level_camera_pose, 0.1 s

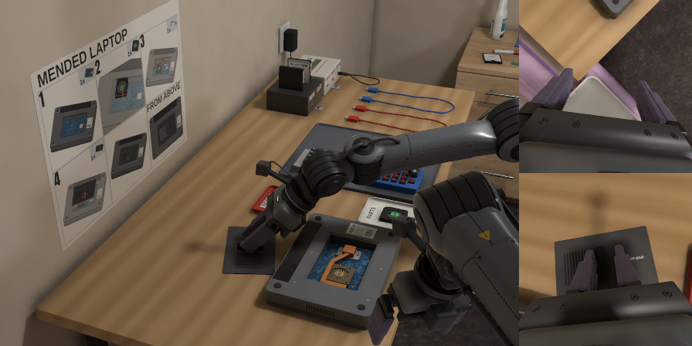R -21 776 1092, -68 74 3, 4 -1 100, 30. L 212 666 721, -11 93 34, 97 3 24, 94. Camera 797, 0 50 87, 100 0 0
R495694523432574503504499600030 L553667430489593534597503524094

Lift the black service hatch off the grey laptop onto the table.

R495693523432574503503499600030
